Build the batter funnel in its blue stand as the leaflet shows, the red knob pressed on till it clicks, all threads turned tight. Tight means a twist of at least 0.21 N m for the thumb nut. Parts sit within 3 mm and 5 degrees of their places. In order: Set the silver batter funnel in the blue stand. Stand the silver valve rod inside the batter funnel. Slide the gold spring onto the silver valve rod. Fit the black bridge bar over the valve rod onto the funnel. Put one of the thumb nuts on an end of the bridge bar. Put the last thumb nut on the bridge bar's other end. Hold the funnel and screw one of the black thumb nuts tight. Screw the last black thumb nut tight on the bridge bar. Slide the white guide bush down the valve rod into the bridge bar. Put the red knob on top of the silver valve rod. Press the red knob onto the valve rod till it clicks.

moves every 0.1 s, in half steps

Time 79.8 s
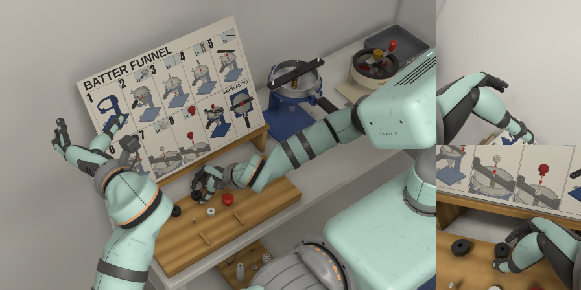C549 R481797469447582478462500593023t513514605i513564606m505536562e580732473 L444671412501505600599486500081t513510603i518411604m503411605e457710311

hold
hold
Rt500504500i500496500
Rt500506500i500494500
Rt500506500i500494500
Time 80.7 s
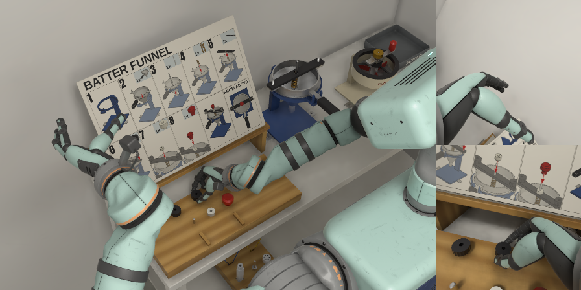C549 R481798469447582478462500593013t513521605i513557606m505536562e579732472 L444671412501505600599486500081t513510603i518411604m503411605e457710311

Rt501510497i502490497m500500497
Rt501511497i502489497
Ri501489497m500500497
Rm500500497
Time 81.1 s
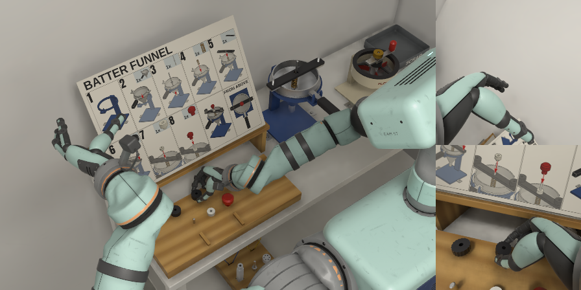C549 R481798469447582478462500593011t513522604i514556605m505537560e579732472 L444671412501505600599486500081t513510603i518411604m503411605e457710311

hold
Rm500500497
R504492498
R512472488e506488513
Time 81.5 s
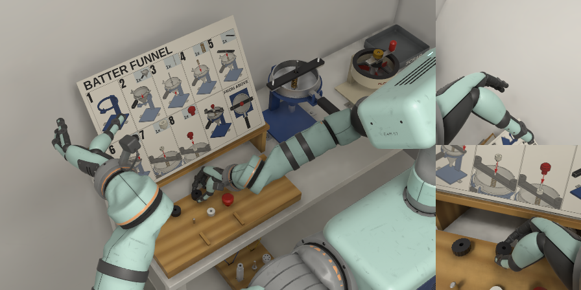C549 R481797469447582478462500593011t513522604i513556605m505537556e580732472 L444671412501505600599486500081t513510603i518411604m503411605e457710311

R520452482m500500498e514478524
R534438501500506500500e529474533
R548432526500512500500e543472541
R555434548500516500500m500501498e549468543
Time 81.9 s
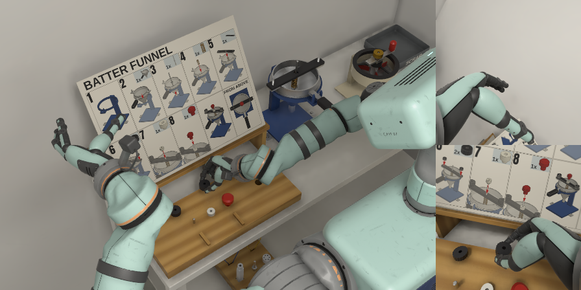C549 R488785470446582481467500594011t513522604i513556605m505537554e586727480 L444671412501505600599486500081t513510603i518411604m503411605e457710311

R557440566500518500500e553466540
R557442573500518500500e553464536
R558444576500518500500e554462531
R557444573500518500500e554460527
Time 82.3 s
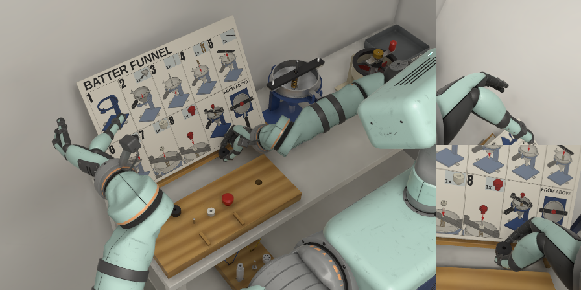C549 R500773485444582488480500598012t513522604i513556605m505538553e599719488 L444671412501505600599486500081t513510603i518411604m503411605e457711311

R555444572500520500500e551460523
R557444573500520500500e551460520
R557444573500518500500e550458518
R557444573501518498500e547458514
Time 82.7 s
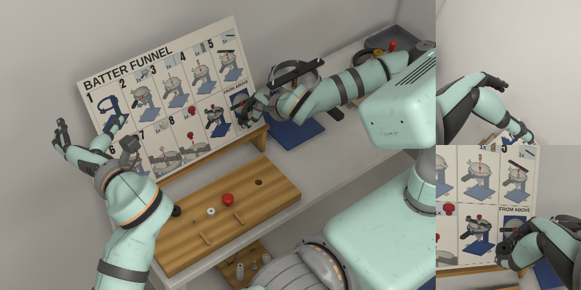C549 R512761502443582496494500600012t513522604i513556605m505538553e610710493 L444671412501505600599486500081t513510603i518411604m503411605e457711311

R555444572501520498500e545460510
R555446569500518500500e543460506
R555446569502518501500e542462504
R549460559502516501500
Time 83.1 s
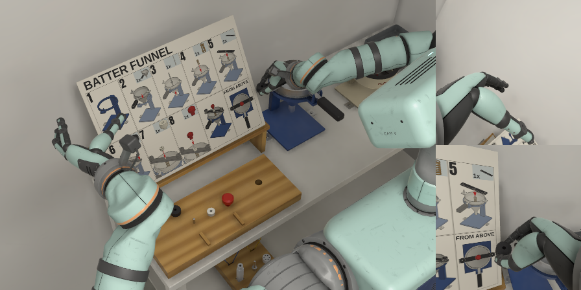C549 R524749518443582505508500600012t513522604i513556605m505538553e621701494 L444671412501505600599486500081t513510603i518411604m503411605e457711311

R541478549500512500500
R528500535
R516516521
R508512510
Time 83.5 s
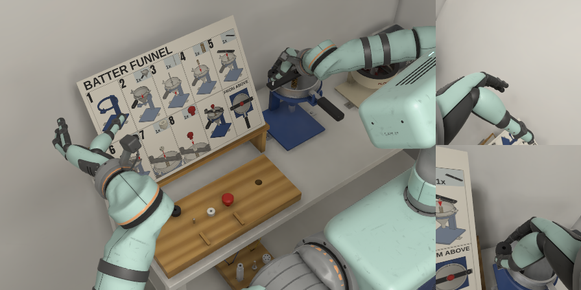C549 R530749527443582508514500599012t513522604i513556605m505538553e625700494 L444671412501505600599486500081t513510603i518411604m503411605e457711311

R503502502
hold
hold
R502502497501502498500
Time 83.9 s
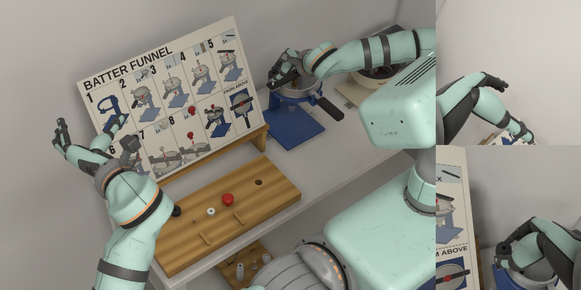C549 R530749527443582508514500599012t513522604i513556605m505538553e625700494 L444671412501505600599486500081t513510603i518411604m503411605e457711311

R501508498
R501510498501500498500
R501510498
R503510499
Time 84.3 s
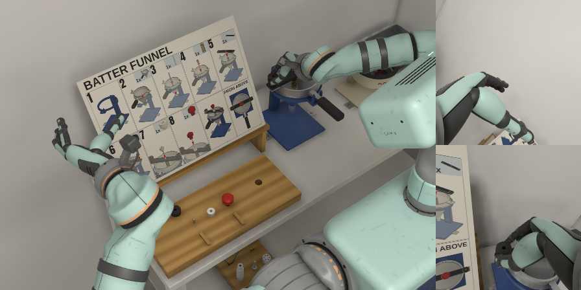C549 R530752527444583509514499599012t513522604i513556605m505538553e624702494 L444671412501505600599486500081t513510603i518411604m503411605e457711311

R504508498
hold
R503498499
hold
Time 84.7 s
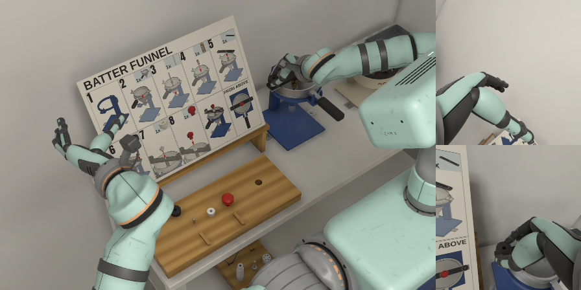C549 R530753527444583509514499599012t513522604i513556605m505538553e624702494 L444671412501505600599486500081t513510603i518411604m503411605e457711311

hold
Rt500507499i501492498
Rt500502500i500497500
Rt500499500i500501500
Rt500499500i500501500
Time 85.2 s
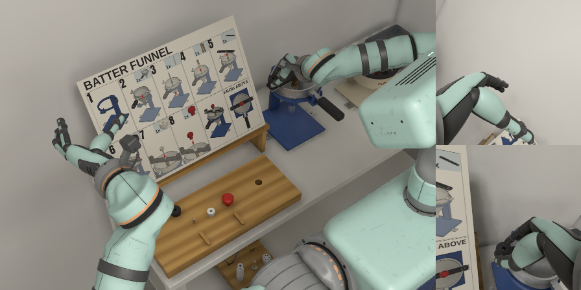C549 R530753527444583509514499599015t513520604i512557605m505538553e624702494 L444671412501505600599486500081t513510603i518411604m503411605e457711311

Rt500499500i500502500
Rt500498500i500502500
Rt500495500i500505500m500500501
Rm500499505
Rt500497500m500500505
R501498498m500500505
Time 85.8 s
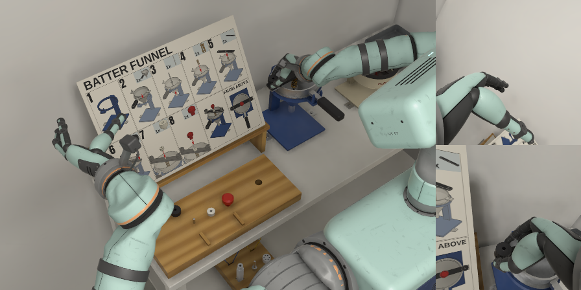C549 R530753527444583509514499599021t512516604i512562605m505537557e624702494 L444671412501505600599486500081t513510603i518411604m503411605e457711311

R504494498t500499500i500502500m500500505
R510474494t500498500
R510456487500498500500t500499500m500499503
R487462462499490502500e499478502
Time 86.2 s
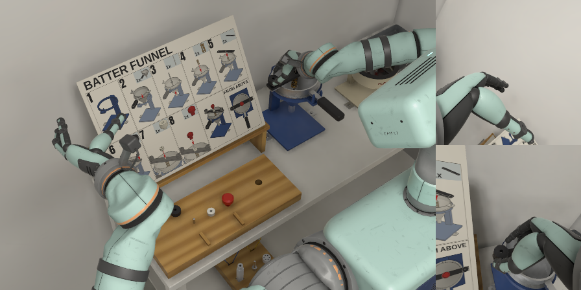C549 R531749526444583508514499599023t512515604i512564606m505537561e626700494 L444671412501505600599486500081t513510603i518411604m503411605e457711311

R464478439499484502500m500500501e477490503
R447496425500482500500e461506503
R440510421500482500500e451518501
R438522420499480502500e450526498
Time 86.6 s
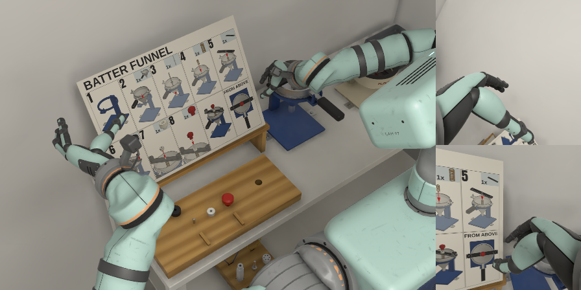C549 R520748510443582501501499600023t512515604i512564606m505536562e618700494 L444671412501505600599486500081t513510603i518411604m503411605e457711311

R442534422499478502500e449532496
R446542427499478502500e449536491
R447546428499478502500e452542488
R447548428499480502500e447542483
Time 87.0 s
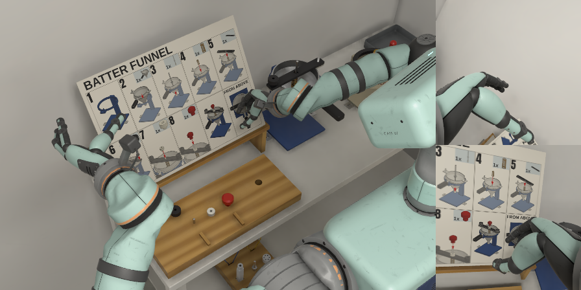C549 R507757493443582491484500599023t512515604i512564606m505536562e607708492 L444671412501505600599486500081t513510603i518411604m503411605e457711311

R446548429499480502500e447542480
R446548429499480502500e444538477
R449550429499482502500e446540473
R448548430501482503500e445538468
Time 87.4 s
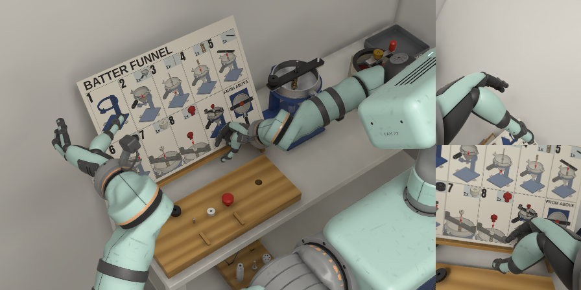C549 R495769477445582482470500595023t512515604i512564606m505537562e594717487 L444671412501505600599486500081t513510603i518411604m503411605e457711311

R448548430501480503500e445536463
R449548433499478502500e448532462
R450550438499480502500e449528461
R453550449499488502500
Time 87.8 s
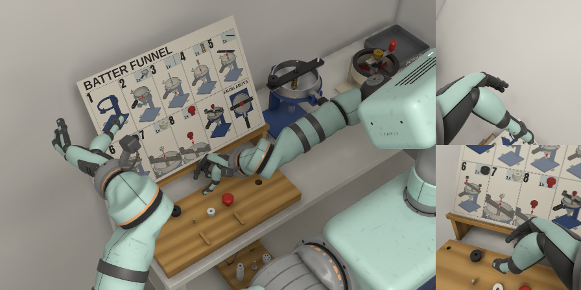C549 R482781462448581474455500589023t512515604i512564606m505537562e582724479 L444671412501505600599486500081t513510603i518411604m503411605e457710311

R457548463
R468540479500498500500
R482528492
R492512498
